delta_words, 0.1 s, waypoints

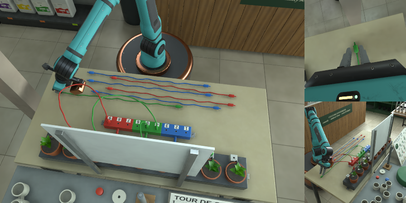R -493 981 624, -49 87 7, 15 0 99, 25. Camera 1023, -2 87 48, 100 2 0

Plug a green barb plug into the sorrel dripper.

R down 27 cw 1
